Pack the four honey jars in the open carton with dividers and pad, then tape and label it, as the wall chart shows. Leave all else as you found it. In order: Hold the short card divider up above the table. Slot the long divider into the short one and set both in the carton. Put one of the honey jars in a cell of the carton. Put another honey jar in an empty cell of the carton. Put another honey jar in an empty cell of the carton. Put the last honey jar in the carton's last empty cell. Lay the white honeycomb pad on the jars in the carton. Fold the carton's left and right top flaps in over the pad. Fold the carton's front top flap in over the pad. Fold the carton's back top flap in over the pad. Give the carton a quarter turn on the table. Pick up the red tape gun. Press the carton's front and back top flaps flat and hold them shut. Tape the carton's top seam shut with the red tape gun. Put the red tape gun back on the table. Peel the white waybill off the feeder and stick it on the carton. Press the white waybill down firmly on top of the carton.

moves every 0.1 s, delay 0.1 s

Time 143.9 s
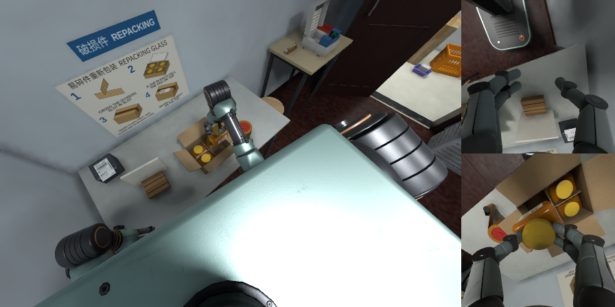C565 R489653348495600508403497475043t500470645i512529646m488530646e531626282 L423661236500600499407499464055t500536645i512465646m488465647e457623167

R498538498493500496500
R499540499495500497500
R499539499
R501539498
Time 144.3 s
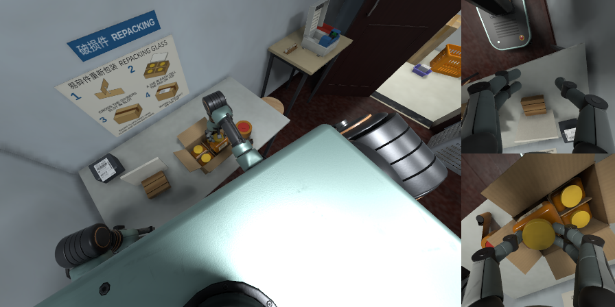C565 R488672348500600500403500475043t500470645i512529646m488530646e532626282 L423661235500600499407500464055t500536645i512465646m488465647e457623167

R501537498500500500500
R501536499
R500533500
R501526499
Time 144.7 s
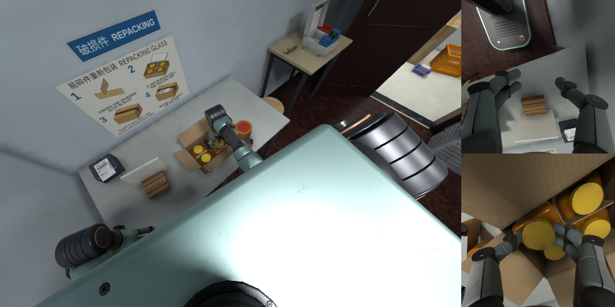C565 R488689348500600499403500475043t500470645i512529646m488530646e533627283 L423661236500600499407499464055t500536645i512465646m488465647e457623167

R501516499
R501508499
R500504499t500518495i500486497m500486497
Rt500506499i500495499m500495499
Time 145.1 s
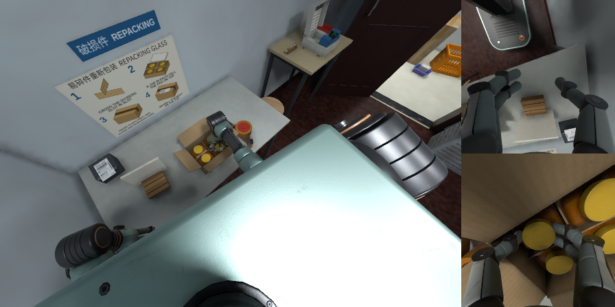C565 R488694348500600500403500475043t500470645i512529646m488530646e533627283 L423661236500600499407499464055t500536645i512465646m488465647e457623167

R500500499t500499500i500501500m500501500
Rt500498500i500502500m500502500
Rt500497500i500503500m500503500
Rt500497500i500504500m500504500
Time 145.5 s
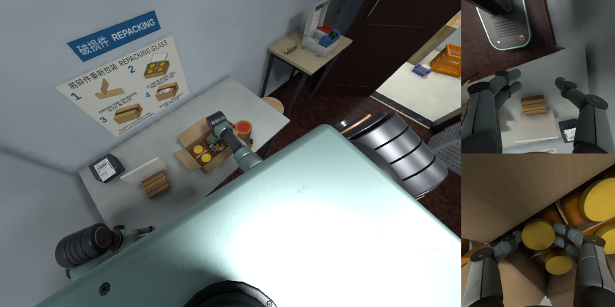C565 R488694348500600500403500475047t500467645i512531646m488532646e533627283 L423661236500600499407499464055t500536645i512465646m488465647e457623167

Rm500503500
R501499499
Rt500499500
Ri500501500
Rt500499500m500501500
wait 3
Rt500499500
R502499500
hold
Rt500498500
hold
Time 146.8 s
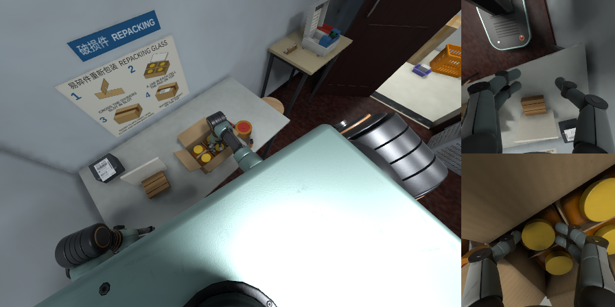C565 R488694348500600500403500475054t500464645i512535646m488535646e533627283 L423661236500600499407500464055t500536645i512465646m488465647e457623167

hold
R501494500t500498501 L497501511500494500500
R501486500t500497501 L492502523501486501500t500496500i500504500m500504500
R501476500t500499500 L487503536502477502500t500488500i500512500m500512500
R501467500t500501500 L484505542502471502500i500512500m500512500
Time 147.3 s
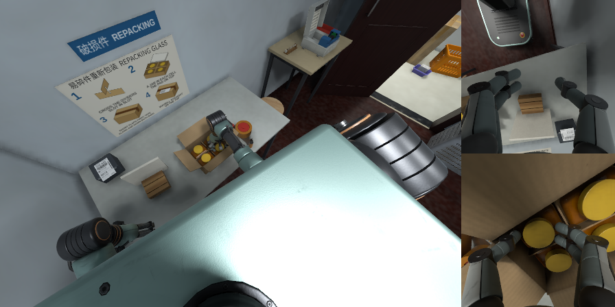C565 R488691348500600500403500475056t500462646i512535646m488535646e533627283 L420662242499600500412499452051t500535645i512466647m488466647e459627179

R502457499501501500500 L483505543501468501500t500497500i500502500m500503500
R504450497501502501500 L483505542501467500500t500490497i500508498m500508498
R505452496 L484504539501468499500t500498500i500502500m500502500
R506457497501501501500 L484504539500467499500t500490497i500509498m500509498
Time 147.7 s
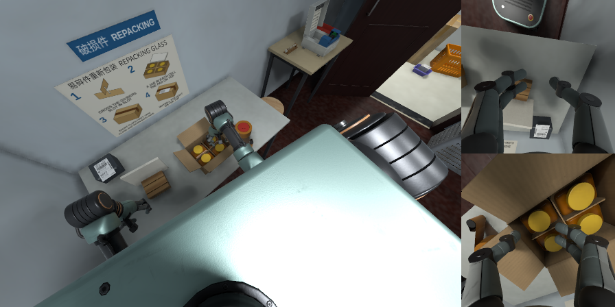C565 R489673347499600501403499477055t500463646i512535646m488535646e533627281 L413664260499600500443499418030t500524644i512476646m488476646e455630199

R505470498 L485504538500467499500t500501502i500500501m500500501
R504480498 L485505540500466499500t500496499i500503499m500504499
R502490499 L484505540501467500500t500504502i500498501m500497501
L483505542501467500500
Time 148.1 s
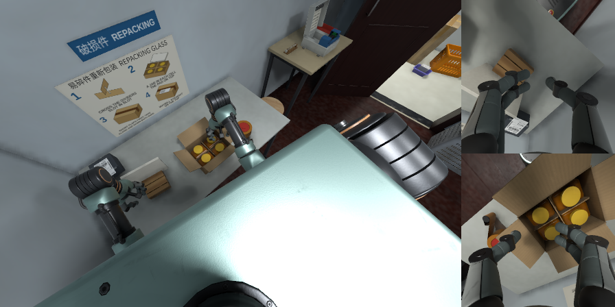C565 R491661347498600502403498477055t500463646i512535646m488535646e533627282 L406666277500600499487499401023t500520644i512480646m488480646e448629215

L482505545501467500500i500498501
L482505547500468500500
L480505549500469500500
L480505549501472501500
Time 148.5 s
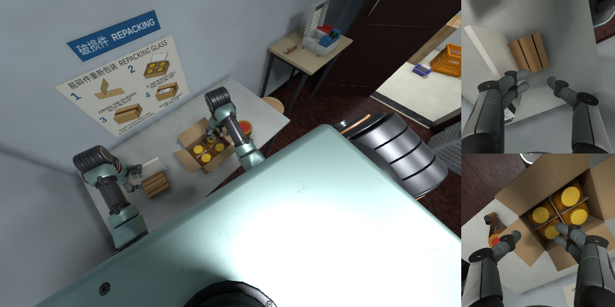C565 R491661347498600502403499477055t500463646i512535646m488535646e533627282 L398669296501600499534499406029t500523646i512478646m488478647e439623233

L485504539501480501500
L491502525501488501500
L496501510
hold
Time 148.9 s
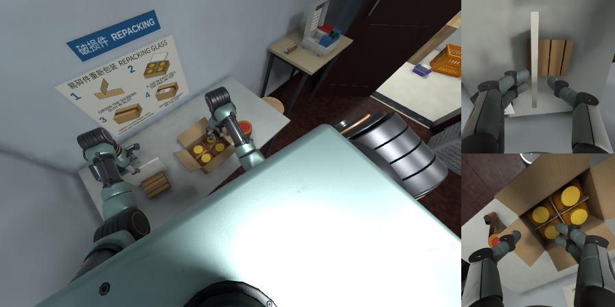C565 R491661346498600502403499477055t500463646i512535646m488535646e533627281 L392671310500600500557500418029t500523646i512478646m488477647e434616242

L501499498
L501499499500500500500
hold
hold
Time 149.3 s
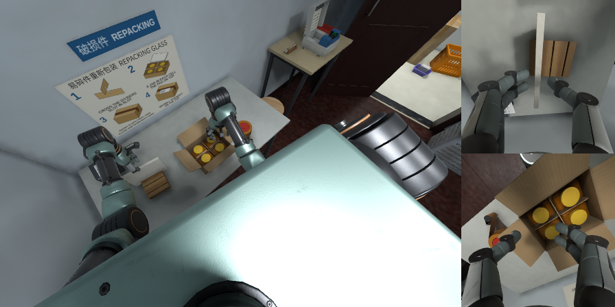C565 R491661347498600502403498477055t500463646i512535646m488535646e533627282 L392671311500600500557500418029t500523646i512478646m488477647e433616243

L501507499
L501515498
L500521497
L500522498
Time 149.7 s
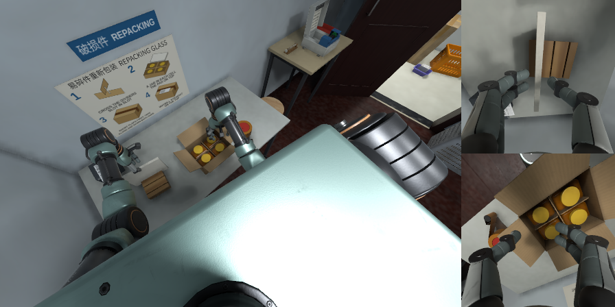C565 R491661347498600502403498477055t500463646i512535646m488535646e533627282 L392675311500600500557500418029t500523646i512478646m488477647e433616242

L500517499
L501511499
L501504499
L501501499
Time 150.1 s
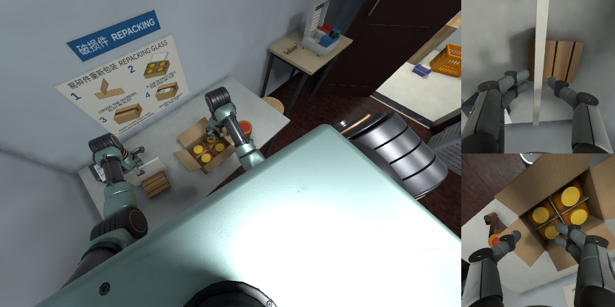C565 R491661347498600502403499477055t500463646i512535646m488535646e533627282 L392682310500600500557500418029t500523646i512478646m488477647e433616242

hold
Lt500495500i500505500m500505500
hold
Lt500495500i500505500m500505500
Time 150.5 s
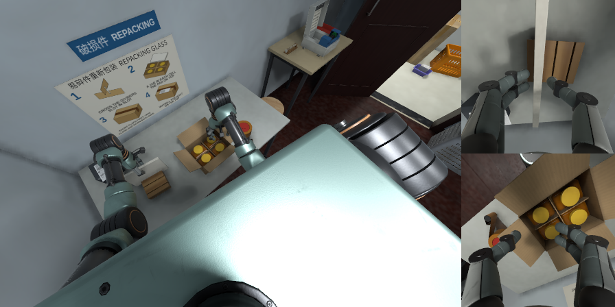C565 R491661347498600502403499477055t500463646i512535646m488535646e533627282 L392682311500600500557500418022t500520646i512481647m488480647e433616242

Lt500495500i500505500m500505500
Lt500495500i500505500m500505500
Lt500495500i500505500m500505500
Lt500495500i500505500m500505500
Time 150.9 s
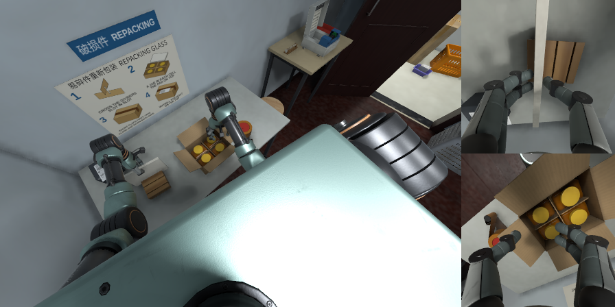C565 R491661347498600502403499477055t500463646i512535646m488535646e533627282 L392682311500600500557500418011t500515646i512486647m488486647e433616242

Lt500495500i500505500m500505500
Lt500499500i500501500m500501500
Lt500495497i500504498m500503498
Lt500491496i500507497m500506497
Lt500488494i500509496m500508496
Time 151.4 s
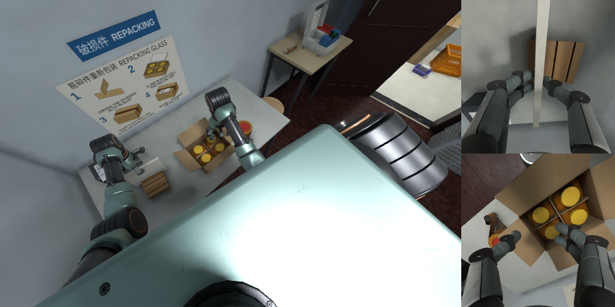C565 R491661347498600502403499477055t500463646i512535646m488535646e533627282 L392682311500600500557500418009t500513646i512488647m488487647e433616242

Lt500489495
Lm500508497
L500497499
L500494499
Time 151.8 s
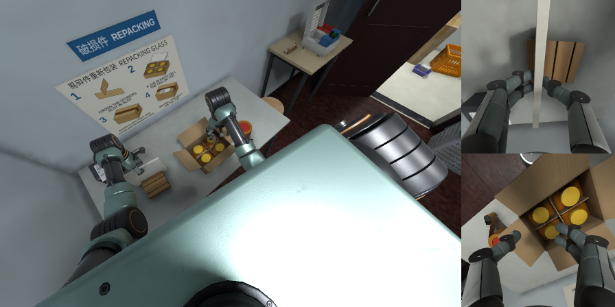C565 R491661347498600502403499477055t500463646i512535646m488535646e533627282 L392682311500600500557500418007t500512645i512488646m488488646e433616242

L500488499
L501481499
L501478499
L501478499
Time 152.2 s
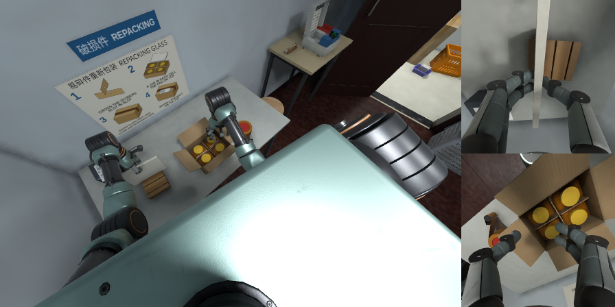C565 R491661347498600502403499477055t500463646i512535646m488535646e533627282 L392676311500600500557500418007t500512645i512488646m488488646e433616242

L501484499
hold
L501498499
hold
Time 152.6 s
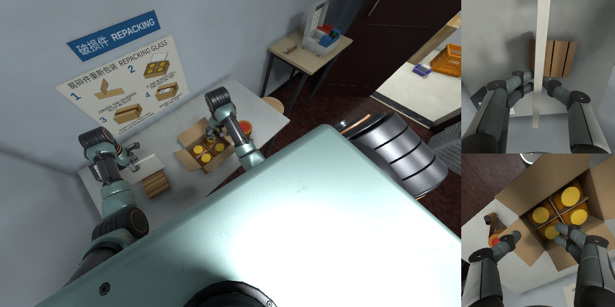C565 R491661347498600502403499477055t500463646i512535646m488535646e533627282 L392672311500600500557500418007t500512645i512488646m488488646e433616242

hold
L494491494503498503500
L487483488506495507500
L484477478509492511500
L487475470512491514500
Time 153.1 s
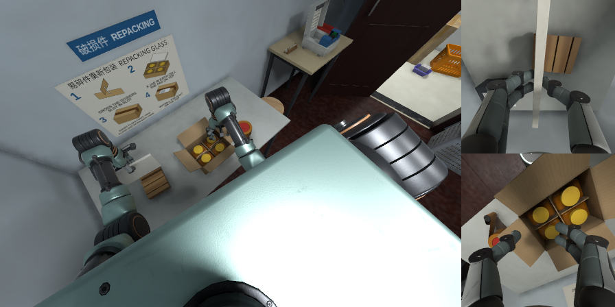C565 R491661346498600502403498477055t500463646i512535646m488535646e533627282 L388666306491599507562511422007t500512645i512488646m488488646e436620235

L495478463514491517500
L505482458516491519500
L512486455517493520500
L514487453519496520500
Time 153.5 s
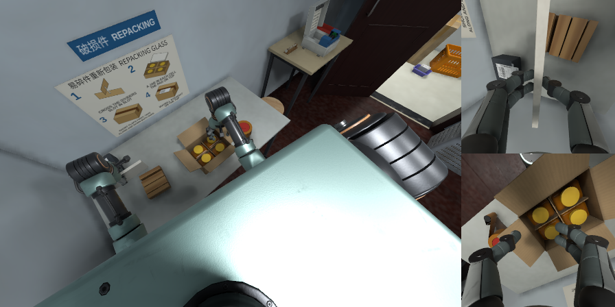C565 R491661347498600502403499477055t500463646i512535646m488535646e533627282 L388658291464590526563544436007t500512645i512488646m488488646e452629213

L515488452520499519500
L515489452520502517500
L515490453518504514500
L514491456517505511500
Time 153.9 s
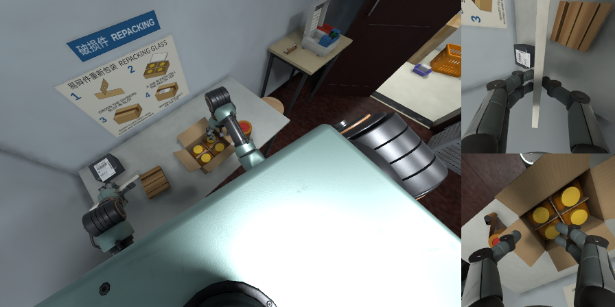C565 R490661347498600502403498477055t500463646i512535646m488535646e533627282 L393653272445568548548573451007t500512645i512488647m488488646e470625178

L512493465513505507500
L509495475509504504500
L505497487505502502500
hold
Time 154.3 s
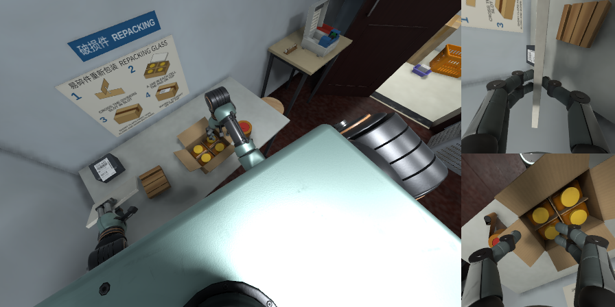C565 R490661347498600502403499477055t500463646i512535646m488535646e533627283 L397651262444557560540582460007t500512645i512488647m488488646e468616158

hold
hold
hold
B501497500
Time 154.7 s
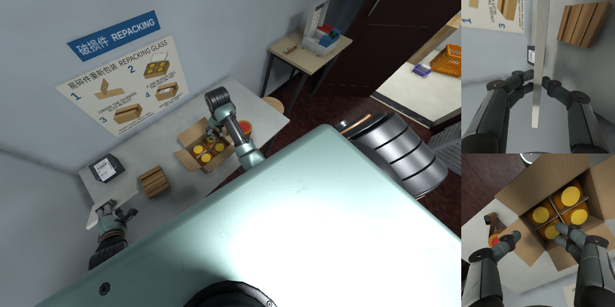C565 R490661347498600502403499477055t500463646i512535646m488535646e533627283 L397651261444556561540583460007t500512645i512488647m488488646e467615155

B502489500
B504480500
B505470500
B507462500
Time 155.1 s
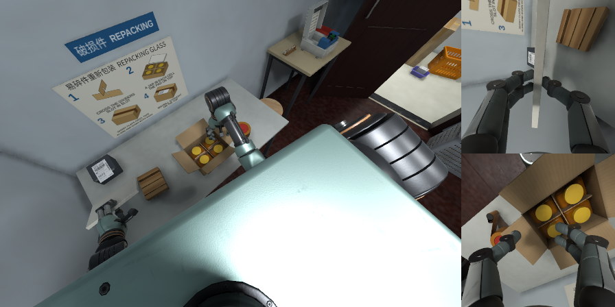C564 R491661348498600502403499477055t500463646i512535646m488535646e535627284 L398651262444556561540583460007t500512645i512488647m488488646e469615157

B508454501
B510447501
B510442500
B511437500
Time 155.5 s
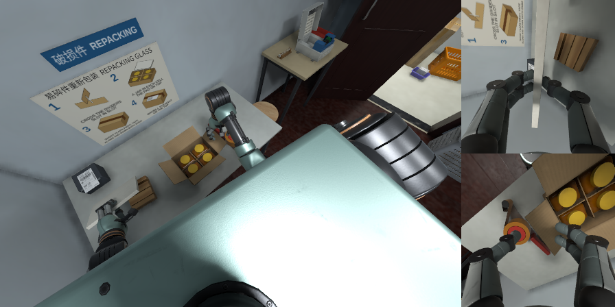C565 R491661347498600502403499477055t500463646i512535646m488535646e533627283 L397651261444556561540583460007t500512645i512488647m488488646e468615156

B512434501
B513430501
B513429500
B513428500
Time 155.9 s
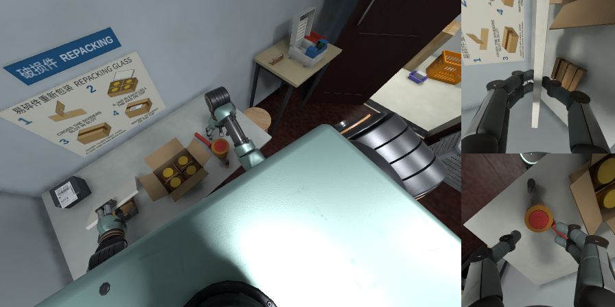C565 R490661347498600502403499477055t500463646i512535646m488535646e533627283 L397651261444556560540583460007t500512645i512488647m488488646e468615156

B513429501
B512433501
B512436500
L500499498 B511442500
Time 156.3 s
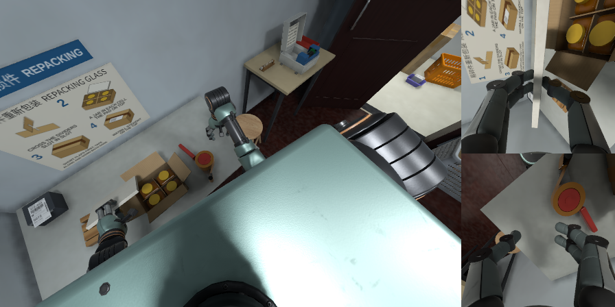C565 R490661347498600502403498477055t500463646i512535646m488535646e532627282 L397651261443556560540583460007t500512645i512488647m488488646e467615155

B510448500
B508453501
B507462500
B505470500
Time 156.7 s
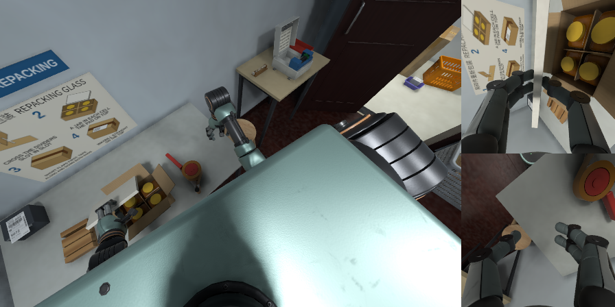C565 R490661347498600502403498477055t500463646i512535646m488535646e532627282 L397651261443556560540583460007t500512645i512488647m488488646e467615155

B504480500
B502489500
hold
hold
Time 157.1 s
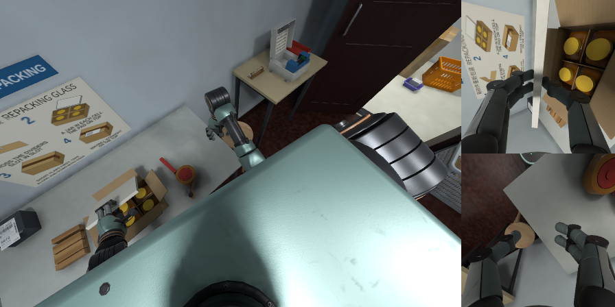C565 R490661347498600502403498477055t500463646i512535646m488535646e532627282 L397651260443556560540583460007t500512645i512488647m488488646e466615154

hold
hold
Lt500490496i500509496
hold
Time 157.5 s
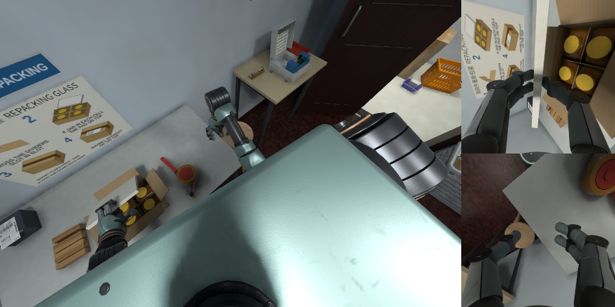C565 R491661347498600502403499477055t500463646i512535646m488535646e533627283 L397651261444556560540583460007t500512645i512488646m488488646e468615156

hold
hold
hold
L501504499
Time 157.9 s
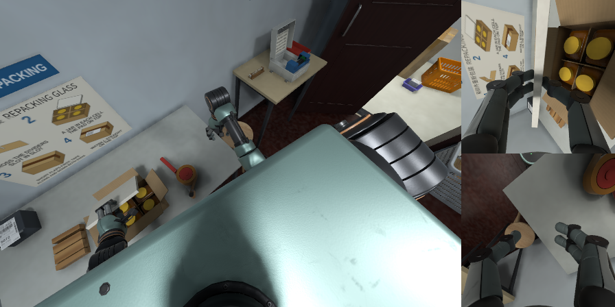C565 R490661347498600502403499477055t500463646i512535646m488535646e533627283 L397651261444556560540583460007t500512645i512488646m488488646e467615155

L501510499
L502517500
L502522499
L502525499
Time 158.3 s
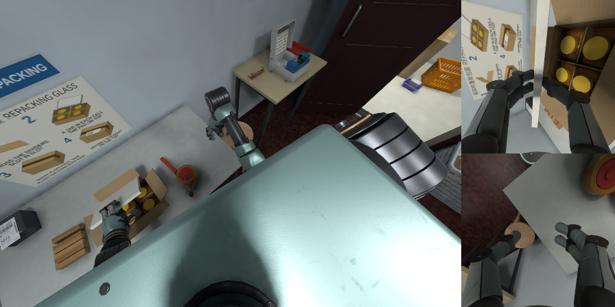C565 R490661347498600502403499477055t500463646i512535646m488535646e533627283 L397658261444556560540583460007t500512645i512488646m488488646e469615157

L502525499
L501525499
L501523499
L501522499
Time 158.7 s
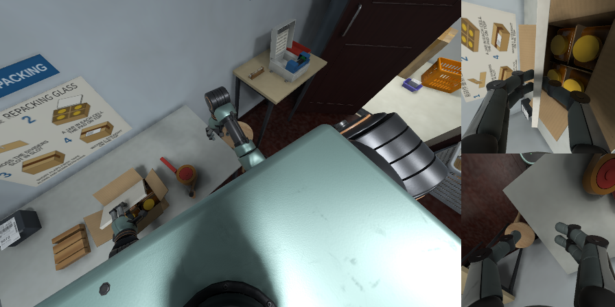C565 R490661347498600502403499477055t500463646i512535646m488535646e533627283 L397669261444556560540583460007t500512645i512488646m488488646e471617160

L502519498498500498500
L503515497494500494500
L504511496491500491500
L503507496489501490500
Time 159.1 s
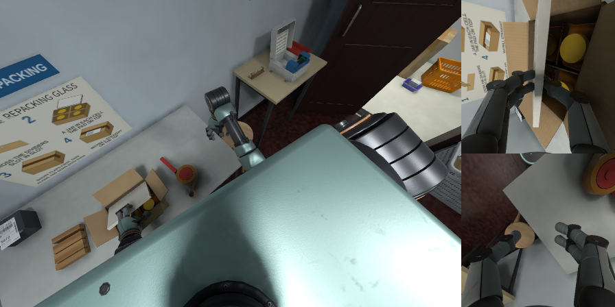C565 R490661347498600502403499477055t500463646i512535646m488535646e533627283 L398676260448564556545577455007t500513646i512489646m488488646e469618162

L503506497488501489500
L502505498489500490500
L502505498490500491500i500507498m500505499
L502504498492501493500
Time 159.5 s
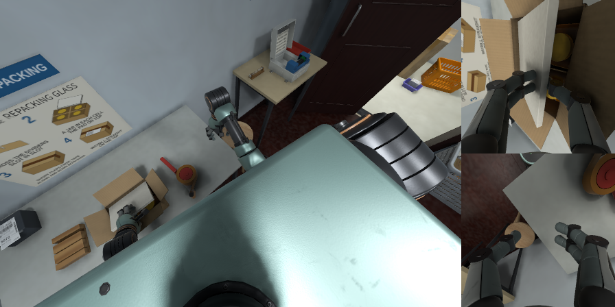C565 R490661347498600502403499477055t500463646i512535646m488535646e533627283 L399678259458578546555562444009t500516647i512490645m488490645e464621165

L502503498494500494500i500505499
L502503497495500495500
L501502497495500496500t500489496i500506499m500505499
L501501498494500496500t500496499i500504499m500503499
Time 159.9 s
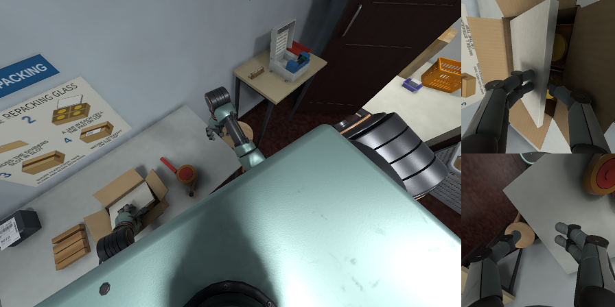C565 R491661347498600502403499477055t500463646i512535646m488535646e533627283 L400679259463583541558556440013t500516647i512486647m488486647e461622166

L501501498493500494500t500501500i500502499m500502499
L501501498492500493500t500502500i500500499m500500499
L500500499492500494500t500499499i500503499m500502499
L500499499492500494500t500498499i500501499m500501499
